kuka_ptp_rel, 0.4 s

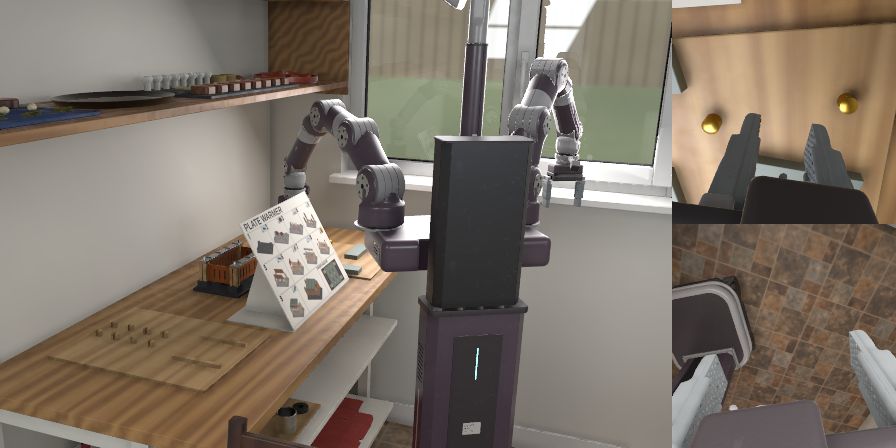R joints 47 14 14 108 0 44 -47, 304 -451 235, 0 0 -100, 0 -100 0, 94. L joints 21 46 18 74 -1 42 116, 510 361 99, 0 1 -100, 70 72 1, 35. Torso joints 730. Base. Camera -1657 614 717, 95 -17 -26, -17 -98 2

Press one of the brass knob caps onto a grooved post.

R: PTP_REL {A1 -0.06, A2 0.00, A3 0.00, A4 0.00, A5 -0.03, A6 0.01, A7 0.08}
L: PTP_REL {A1 -7.16, A2 -2.79, A3 4.34, A4 5.76, A5 0.31, A6 -7.40, A7 4.28}
